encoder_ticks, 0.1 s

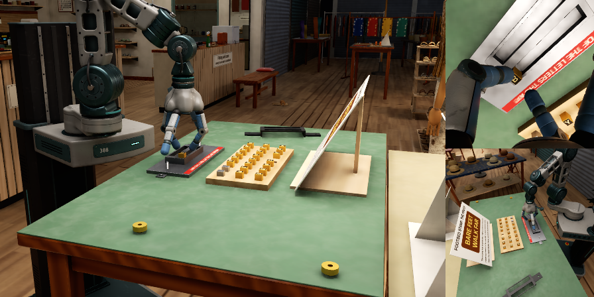R joints 15 -54 -8 141 0 47 14, 402 102 64, 1 0 -100, 91 42 1, 27, tips 0 -24 157, 121 0 140, 0 23 157, -121 0 140. Torso joints 577. Base. Camera 1358 -717 400, -68 69 -27, 71 70 0
2221,1432,1954,3651,2050,2585,2210,27,0,-24,157,121,0,140,0,23,157,-121,0,140,577,0,0,2048

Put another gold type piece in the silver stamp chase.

2187,1449,2017,3575,2049,2598,2228,28,0,-24,157,124,0,138,0,23,157,-124,0,138,576,0,0,2048
